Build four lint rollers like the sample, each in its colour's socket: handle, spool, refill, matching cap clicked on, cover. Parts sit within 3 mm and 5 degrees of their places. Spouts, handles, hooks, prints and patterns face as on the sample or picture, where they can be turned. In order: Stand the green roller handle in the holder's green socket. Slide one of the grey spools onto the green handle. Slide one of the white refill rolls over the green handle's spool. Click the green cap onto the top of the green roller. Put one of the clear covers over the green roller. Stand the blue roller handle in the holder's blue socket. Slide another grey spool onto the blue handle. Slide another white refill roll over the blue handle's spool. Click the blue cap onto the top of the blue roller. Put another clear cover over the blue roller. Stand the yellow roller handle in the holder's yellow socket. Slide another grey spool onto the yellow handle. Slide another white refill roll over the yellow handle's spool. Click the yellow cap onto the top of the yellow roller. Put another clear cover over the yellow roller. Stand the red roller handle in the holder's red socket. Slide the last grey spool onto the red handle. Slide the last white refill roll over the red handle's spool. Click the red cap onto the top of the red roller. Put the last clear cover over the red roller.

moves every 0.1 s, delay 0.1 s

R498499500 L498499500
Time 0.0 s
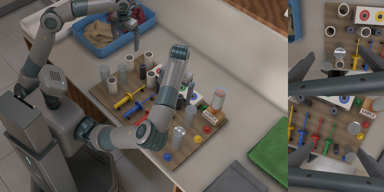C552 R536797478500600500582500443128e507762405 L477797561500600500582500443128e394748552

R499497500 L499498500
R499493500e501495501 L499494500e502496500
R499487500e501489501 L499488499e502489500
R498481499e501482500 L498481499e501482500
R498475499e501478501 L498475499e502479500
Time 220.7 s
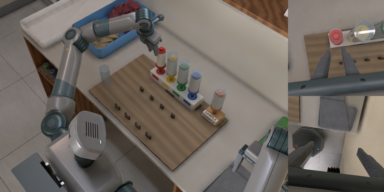C552 R587747352499600500568500427128e543713287 L511801551520596519568500427032e420765534

L435515495501500498540
L435516497501500498540
L434516497501500499530e433517493
L434516497501500499500e432515488
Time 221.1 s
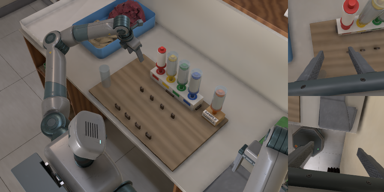C552 R587747352499600500568500427128e544713287 L488806549522595521568500427072e396771535

L435516497501500499500
L435516497501500498500
L437516497
L442516498500500499500
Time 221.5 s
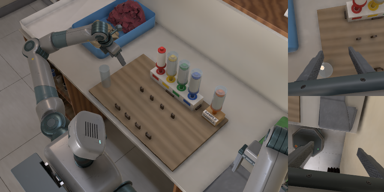C552 R587747352499600500568500427128e544713287 L465812548525594523568500427074e371777529

L452516498
L468515498500500500500
L483513498
L493508499
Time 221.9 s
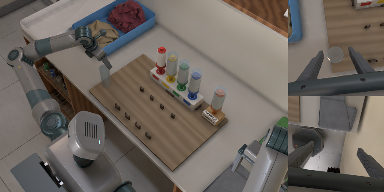C552 R587747352500600500568500427128e544713287 L449818547526594523568499427074e353783521

L498504499
hold
hold
hold
hold
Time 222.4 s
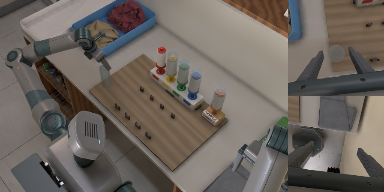C552 R587747353500600500568500427128e544713287 L448820547525594523568500427074e351784520

hold
L500499499
hold
L500499499
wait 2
L500503500
L499509500501500500500
L499518501
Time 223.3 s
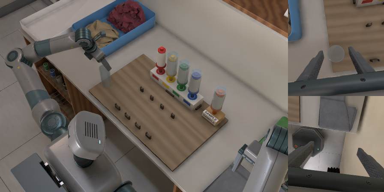C552 R587747352500600500568500427128e544713287 L448821547525594523568500427074e352784520

L499525500
L499525500
L499521500
L499515500
